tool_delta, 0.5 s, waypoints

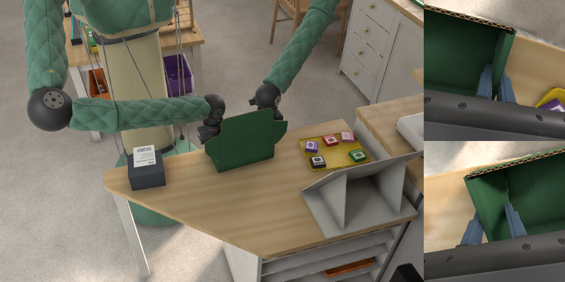R -34 1027 1025, 1 100 0, 95 -1 30, 34. L 154 1036 1084, 0 100 0, 95 0 31, 9. Camera 1068, -3 69 72, 100 5 0

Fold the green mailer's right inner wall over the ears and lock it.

R500488502500500500478 L502498504501500501491
